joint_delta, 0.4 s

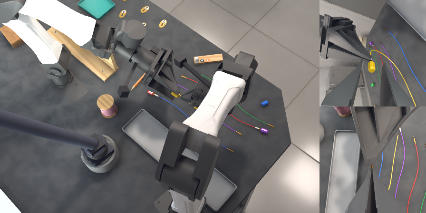R joints 24 0 112 67 58 92, 257 -72 135, -21 48 -85, 92 38 -1, 2. L joints 48 -12 149 -22 72 91, 243 -44 134, 35 -85 -40, -30 30 -90, 34. Camera -44 -473 1073, 22 40 -89, 77 -64 -9

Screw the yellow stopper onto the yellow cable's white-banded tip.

R500500500500501500498 L499503516475499597475
